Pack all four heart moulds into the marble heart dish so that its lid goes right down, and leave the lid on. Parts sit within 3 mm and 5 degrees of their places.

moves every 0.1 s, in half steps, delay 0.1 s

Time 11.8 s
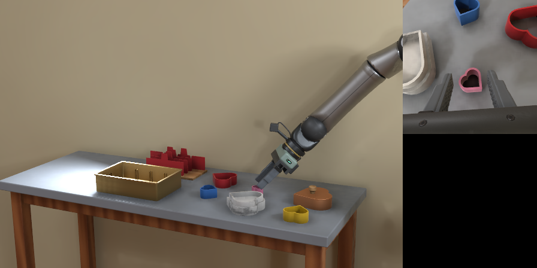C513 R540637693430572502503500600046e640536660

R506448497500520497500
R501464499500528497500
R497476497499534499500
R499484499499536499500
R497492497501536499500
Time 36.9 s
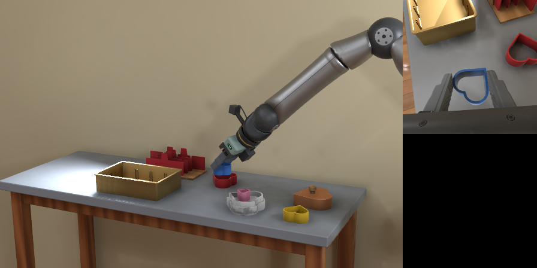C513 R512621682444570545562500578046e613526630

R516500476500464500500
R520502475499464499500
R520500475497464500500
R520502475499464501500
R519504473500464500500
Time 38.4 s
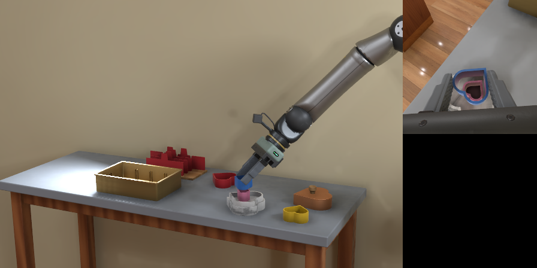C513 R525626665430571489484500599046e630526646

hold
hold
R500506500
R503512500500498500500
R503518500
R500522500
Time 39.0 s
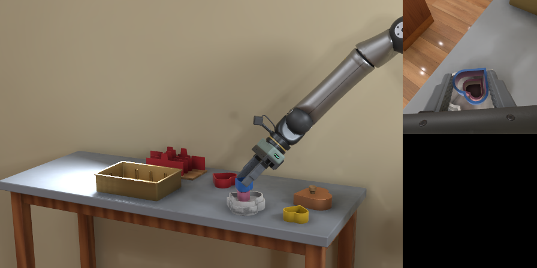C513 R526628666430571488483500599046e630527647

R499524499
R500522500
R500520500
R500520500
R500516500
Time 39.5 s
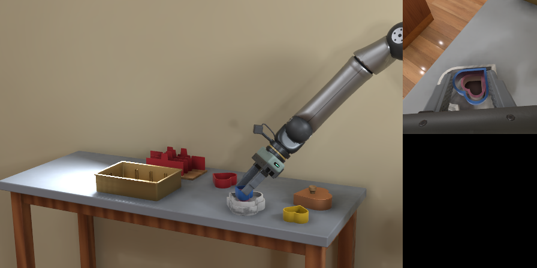C513 R525635665430571488483500599046e630532652

R500510500
R500504500
hold
hold
R500502500501500499513
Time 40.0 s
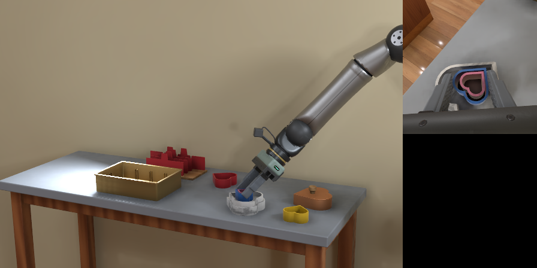C513 R525636665430570488483500599046e630533653

hold
hold
hold
R500492500
R503480500
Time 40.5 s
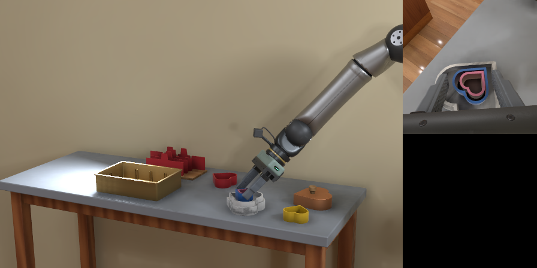C513 R526636665430571489483499599059e629533652

R510462499500502500500
R517442497499508499500
R523436495499516499503
R527450485500524497500
R530470479500532497500
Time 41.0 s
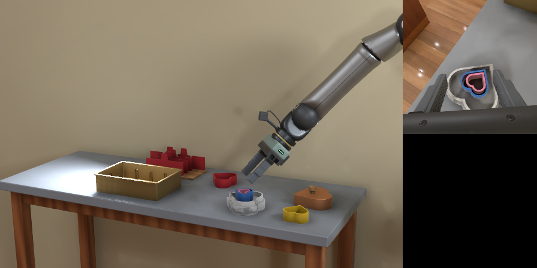C513 R530623664430571494492500600062e633523644

R530486476500534497500
R530496476499536496503e548498520
R530500476499536496500e542508529
R531500475500536497500
R528500475500536497500
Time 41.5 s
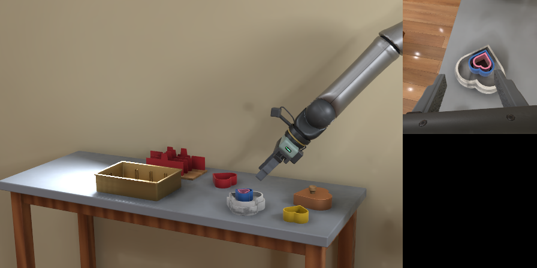C513 R538620658435574517526500597065e644518645

R528500475500536497503
R528500475499536496500
R531502475499536496500
R531502475499536496500
R531500475497536497504
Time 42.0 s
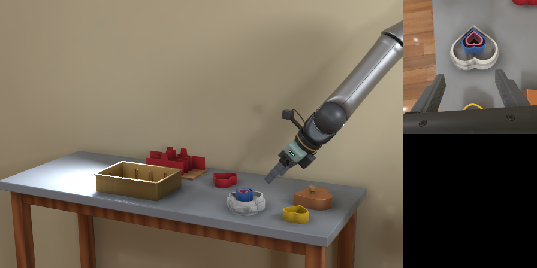C513 R547620650447576537557500582068e644516641

R531500472497536497500
R531502472499536496500
R531502472497536497500e480496483
R531506475499536499503e479502490
R531512475499534499500
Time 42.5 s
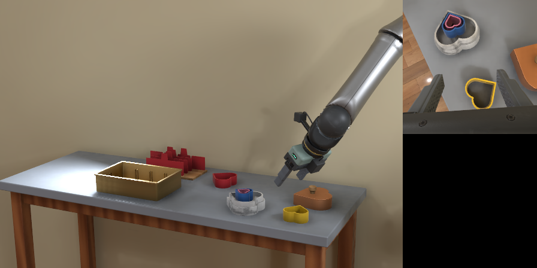C513 R556621643464578551582500557075e639513634

R527522479497532497500
R523534486497528497500
R514540494499520499500
R506536500500510500500
R501524501500504500500
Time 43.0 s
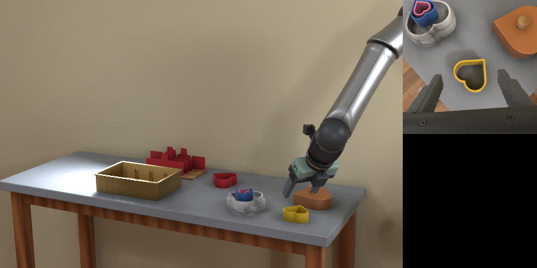C513 R562629639479579557594500535075e631517634

hold
hold
hold
hold
R497508506
R496518510
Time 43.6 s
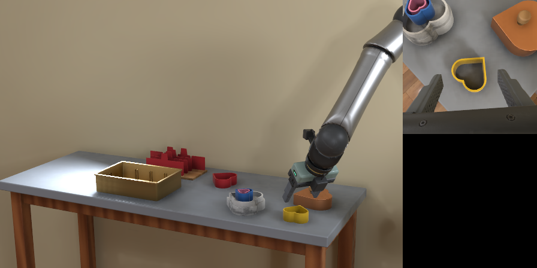C513 R562631639479579557594500534075e628519636

R491530514
R489536520500502500500e480532525
R489536520e480532525
R491530517e484526518
R494524511
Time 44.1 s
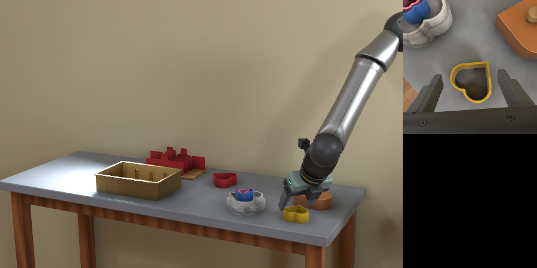C513 R559639643480579557594500533075e624525640

R497518508
R499510504
hold
R500500500
R500500500500500500481
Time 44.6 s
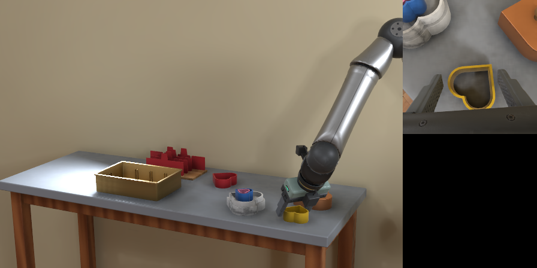C513 R558643645480579558594500533075e622529642

R500500500
hold
hold
R500498500
R500486500
R500470500
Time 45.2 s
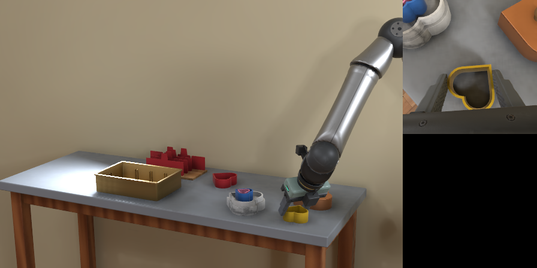C513 R558641645480579558594500533060e622528642

R497444503500496500500
R490426507500490500500e548452481
R483430511504482501500
R474448517508474503500
R470464518511468506500
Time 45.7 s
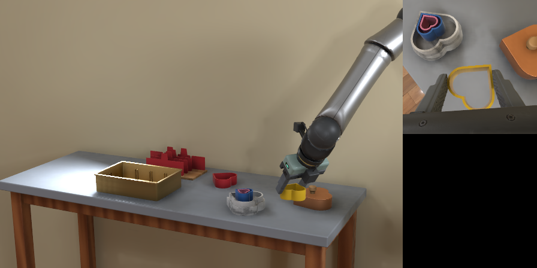C513 R555626647473578557590500543060e631519637

R469474520513466510500
R469484520511466509500
R467490518508464506500e521504519
R467496518506464506500
R467498518503464506500
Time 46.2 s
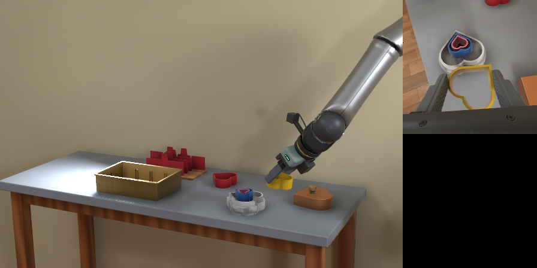C513 R547621653450570551571499570060e637516638

R469498517501464504500
R469500517500464503500
R469500517500462500500
R469500517500462500500
R470500515499464499500
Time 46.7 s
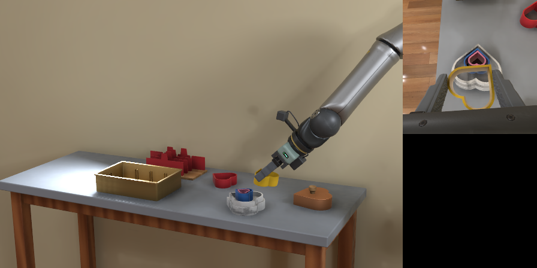C513 R538620657434568531542499591060e642519645

R472502517499464499500
R472502514499462496500
R473504515499464493500
R474506514499466490500
R477508514499468487500
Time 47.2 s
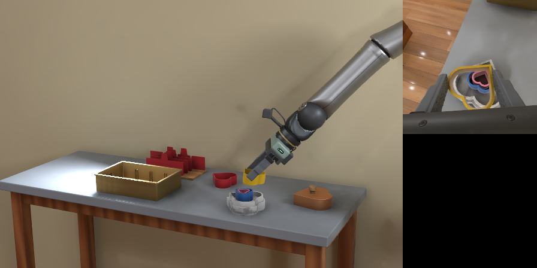C513 R529622662431572504505500600060e636520643

R479510513500470483500
R484514510500474483500
R490518507500482489500
R496520507501490496500
R497512503
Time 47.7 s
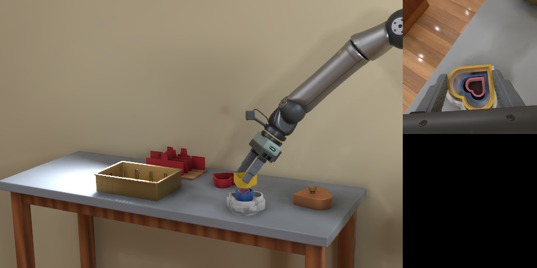C513 R525626665440580491485500599060e625523638

hold
hold
R501508499
R501514499
R500518500
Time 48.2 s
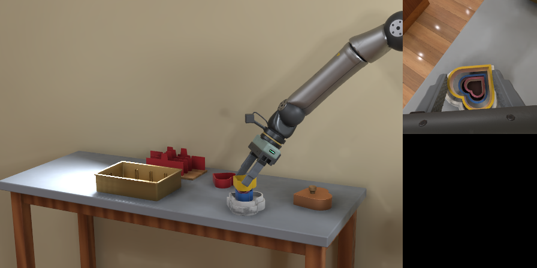C513 R525628665440580491484500599060e624524639

R500520500
R500522500
R500524500
R500522500
R500518500
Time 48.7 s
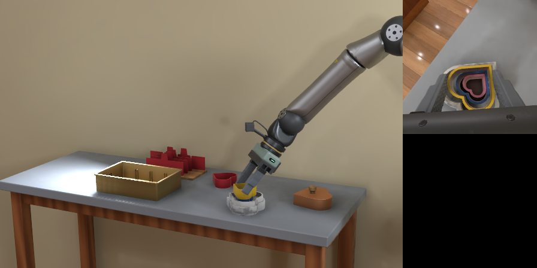C513 R525634665440580490484500599060e623528642

R500516500
R500512500
hold
hold
R500500500500498500514
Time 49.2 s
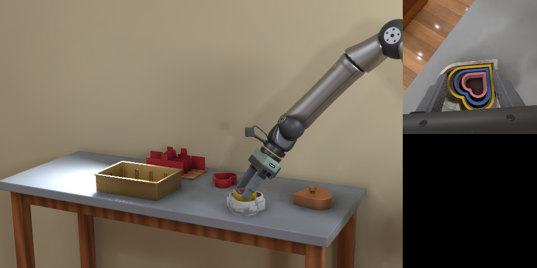C513 R525637665440580491484500599060e622530644

hold
hold
hold
R500498500
R503488500500502500500
R507476504
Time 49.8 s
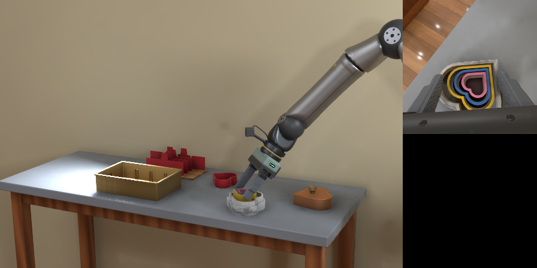C513 R525636665440580490483500599074e622530644

R510460518500508500500
R510452535499516501505
R502460548500522503500
R498476564500530503505
R494490568500534503500
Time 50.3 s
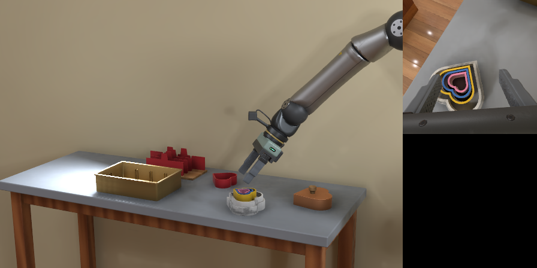C513 R527626674438579499498500600084e625524639

R494496571500534503504
R492500572503534503500
R492500572503534503504
R494500571501534504500
R494500573501536504504
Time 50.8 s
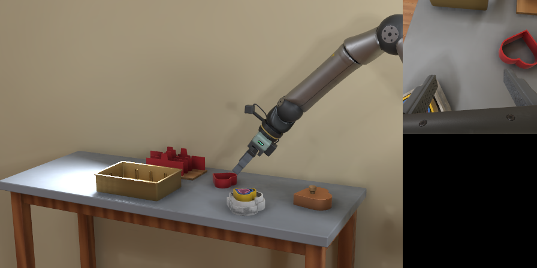C513 R525625694439577519530500595091e619526637

R492500572501534501500
R492504569501534501503
R491512568503532503500
R490518561503528503500
R490522541503518500500
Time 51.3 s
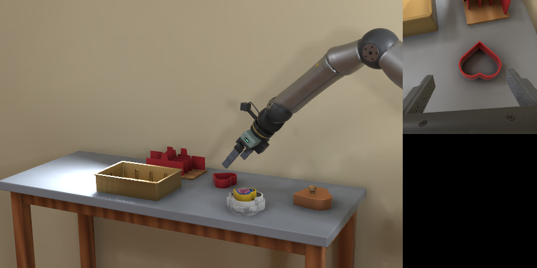C513 R523627713446575538558500581098e607534633

R491520523503508500500e483526506
R496512510
hold
hold
hold
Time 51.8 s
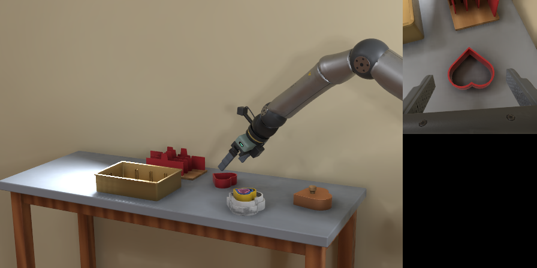C513 R522631718449575542563500577098e602540633

R497508503
R493516507
R489528511
R486536511
R484538513
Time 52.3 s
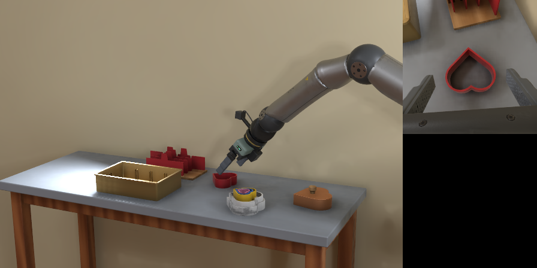C513 R520635719449575542563500577098e601544635

R486532511
R491524508
R494518506
R494510503
hold
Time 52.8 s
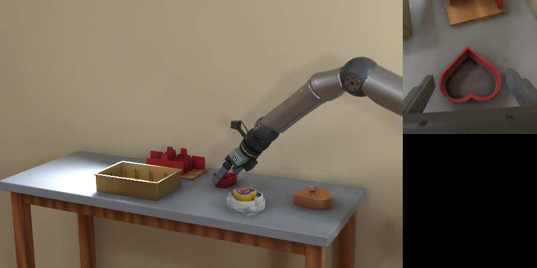C513 R517643722449575542563500577098e598553638

hold
R503500500500500500480
hold
hold
hold
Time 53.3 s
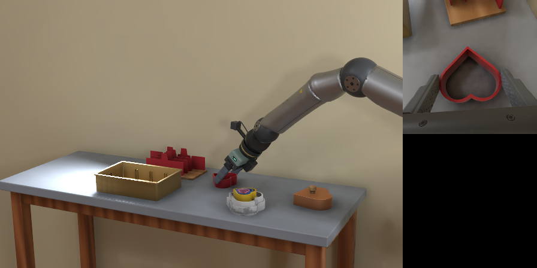C513 R517643722449575542563500577082e598552638

R500496500
R500486500
R499470499
R500444494
R503424483
R510422462
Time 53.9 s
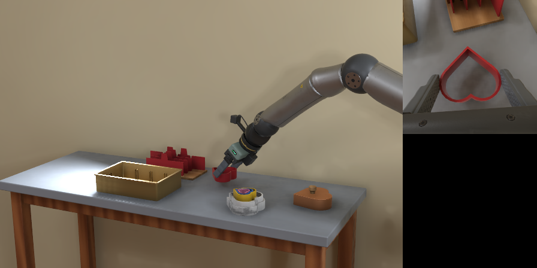C513 R517633721449575542563500577082e599545633

R513436436499498499500
R518460415500496500500
R521484401500496500500
R521496396
R521500396499496499500
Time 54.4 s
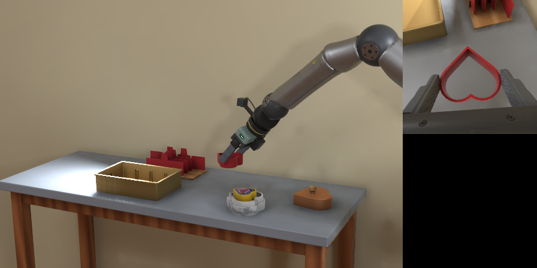C513 R521621702447574541561500579082e604530622

R522502397
R522504397500496500500
R521510404500496500500
R518516418
R510522445499498499500
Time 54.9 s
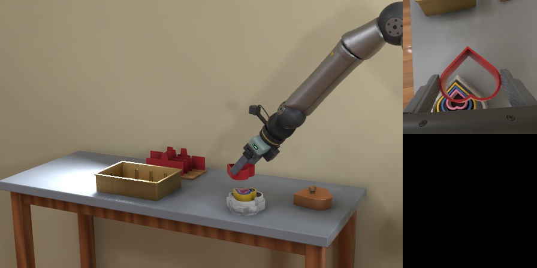C513 R527622674446574540559500581082e613517612

R504524473
R503516492
hold
hold
hold
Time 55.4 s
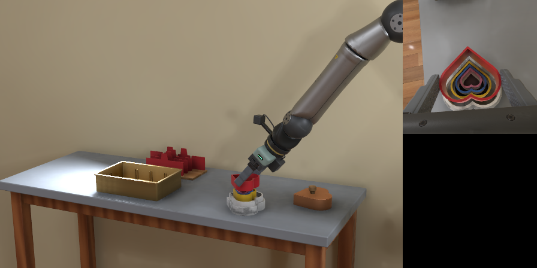C513 R529626666446575539558500581082e614516612

R500506500e499504504
R500514500500498500500e498506513
R500520500e498508518
R499522499e497510520
R500522500e496512521
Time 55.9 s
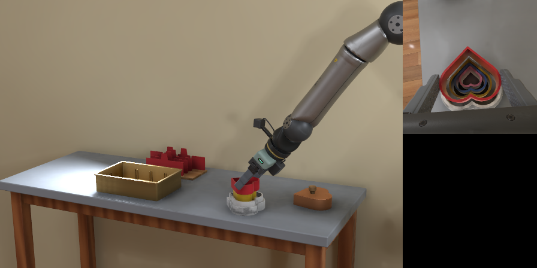C513 R529630666446575538558500582082e614518614

R500522500e496512518
R500522500e494512517
R500520500e494510514
R500516500e496508513
R500510500e497506508
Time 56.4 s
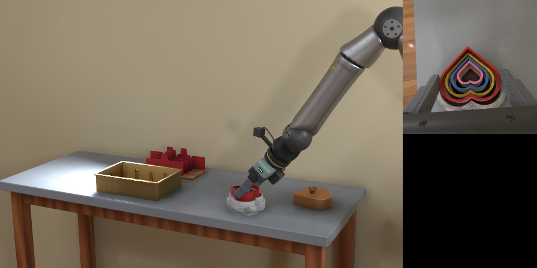C513 R528635666446575538558500582082e612521619

R500506500e499504504
Re500502500
hold
hold
R500500500500500500514
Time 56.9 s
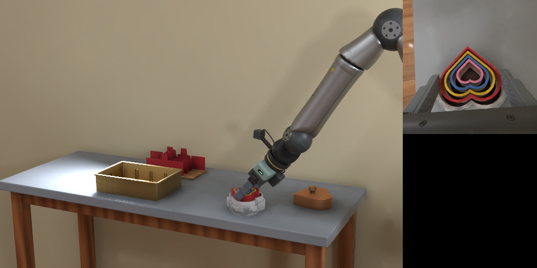C513 R528637666446575538558500582082e612522620

hold
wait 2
R500498500
R501488499
R506474497
R513452496500498500500
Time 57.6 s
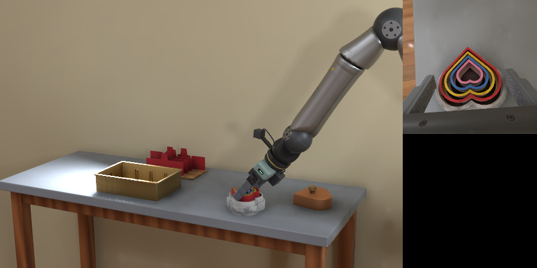C513 R529635666446575538558500582096e612521620

R520438495499494499494
R533444496496490493500
R542460503493486487491
R554478506490478484500
R566492510490472484491
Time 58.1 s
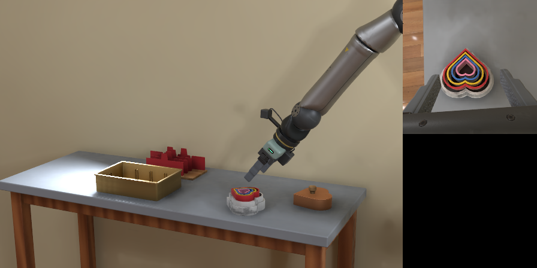C513 R536622665447579532551499586082e621512612

R573498515493468487500
R575500513497466491490
R578502513497466494500
R576500515499466496491
R576500515500464497500
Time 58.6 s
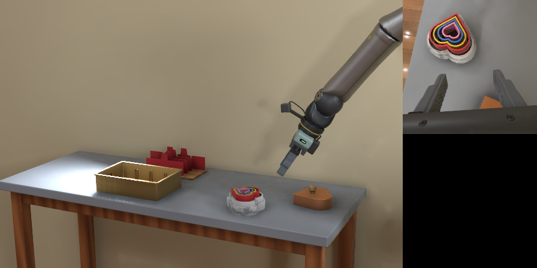C513 R556621668449585512523500597063e638508623

R578502513499464499491
R578502516499466499500
R572504516499466501494
R555508510499472507500
R538514507497478508500
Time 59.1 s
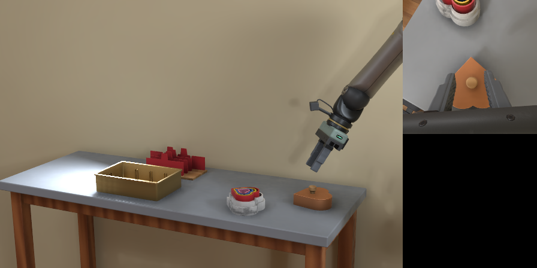C513 R579621673448585494487500599039e654507632

R518520502499486504500
R504522501501494501500
R499514499500498500500
hold
hold
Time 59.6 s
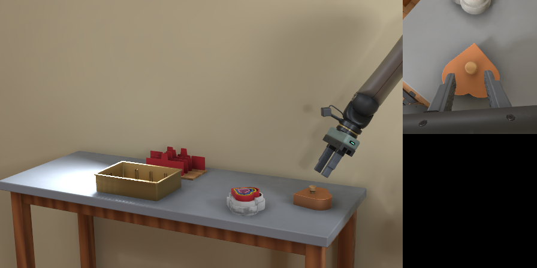C513 R582626673446583488478500598039e656510637

hold
R496508501
R490518499e500510520
R483528497
R480536497500502500500
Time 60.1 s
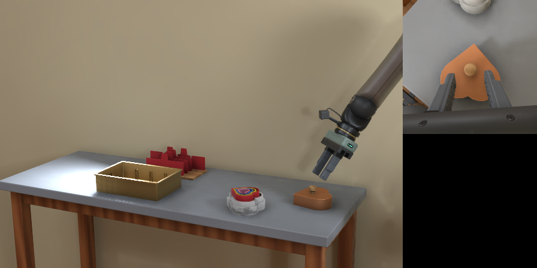C513 R580628673446583488479500598039e656511639

R477536494
R482532496
R486524497
R490518499
R494510500
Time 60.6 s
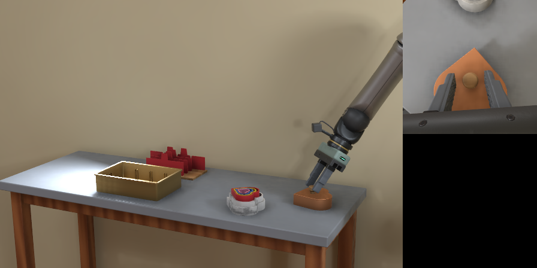C513 R575637672446583489479500598039e652516646

hold
hold
R501500501500500500475
hold
R500500500
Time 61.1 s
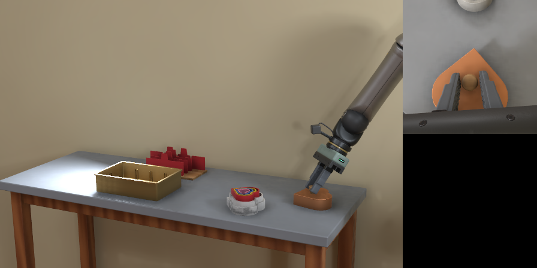C513 R575638672446583489479500598021e652517647

hold
R500498500
R500488500
R500472500500500500504
R496448499500502500500
R490428499500506500500
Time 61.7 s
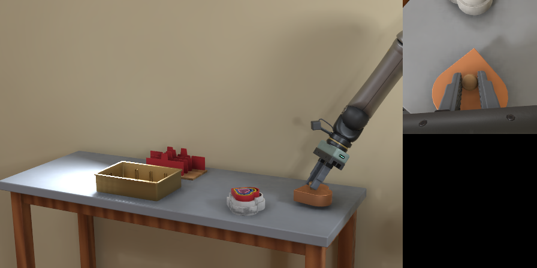C513 R575633672446583489480500598021e652516644

R472424497500514500500
R451432495500522500500
R436456492500528500500
R431478492501532501500
R427490494501536501500
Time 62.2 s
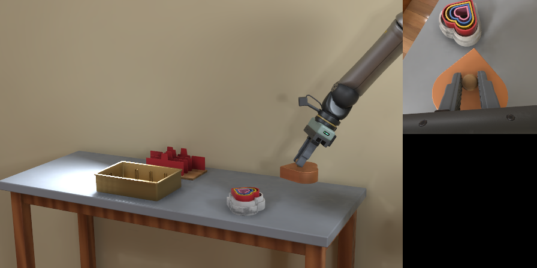C513 R563617671445584499499500600021e648507629

R427496494500536500500
R428502492500534500500
R429506491500534500500
R434508492500532500500
R443514494501528499500
